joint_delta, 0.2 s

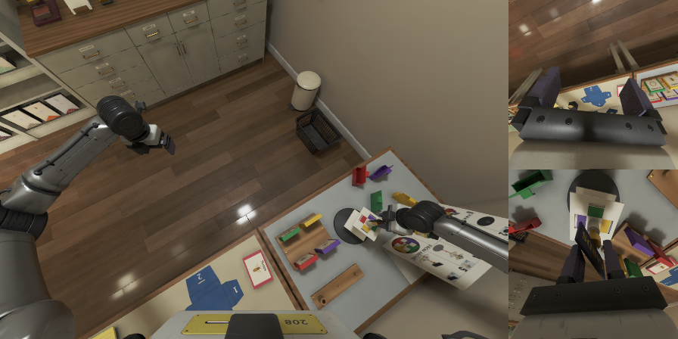R joints -9 84 -38 110 63 -50 141, 273 -502 261, 0 0 -100, -95 32 0, 31. L joints 52 55 -56 106 70 -97 43, 494 325 442, 0 0 -100, 0 -100 0, 94. Torso joints 672. Base. Camera 215 0 985, 35 0 -94, 0 -100 0

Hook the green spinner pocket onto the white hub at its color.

R499507501505504501502500 B500500500
